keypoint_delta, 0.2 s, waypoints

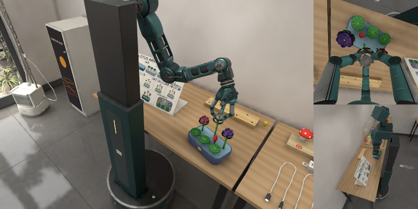R 314 631 753, -7 100 -1, -53 -3 84, 32, tips 0 -24 152, 21 12 152, -22 13 152. Base. Camera 845, 1 61 80, 100 -1 0

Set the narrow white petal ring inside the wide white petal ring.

R500506500492500512508501487t500507497i492498497m507496497
